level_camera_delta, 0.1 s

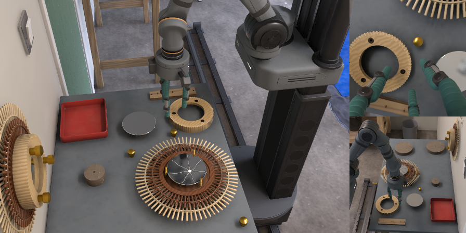R -6 811 899, -1 100 -1, -36 -1 -93, 65. Camera 886, 0 69 72, 100 0 0

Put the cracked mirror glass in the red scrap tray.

R508472458500500500519
